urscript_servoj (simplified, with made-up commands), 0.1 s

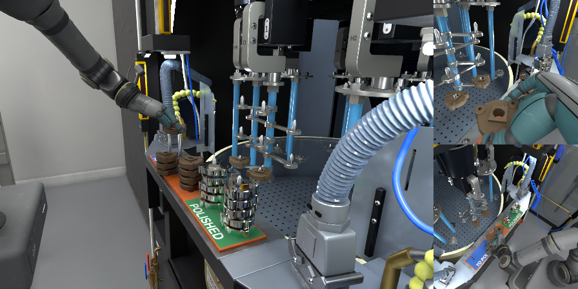R joints 42 24 84 125 94 -73 -3, 478 107 1004, 66 15 -73, 22 -97 0, 31, tips 12 9 105, 12 68 105, 6 37 53. Torso joints 523. Base. Camera 283 -549 1163, 41 86 -29, 90 -43 1
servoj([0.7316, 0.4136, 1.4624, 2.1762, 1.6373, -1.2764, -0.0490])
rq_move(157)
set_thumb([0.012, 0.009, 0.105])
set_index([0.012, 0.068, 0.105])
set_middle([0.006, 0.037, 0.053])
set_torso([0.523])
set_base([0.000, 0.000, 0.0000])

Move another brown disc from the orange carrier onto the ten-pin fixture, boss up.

servoj([1.1307, 0.4389, 1.5887, 2.2246, 1.4535, -0.9785, -0.2495])
rq_move(205)
set_thumb([0.014, 0.030, 0.102])
set_index([0.014, 0.050, 0.103])
set_base([0.000, 0.000, 0.0001])
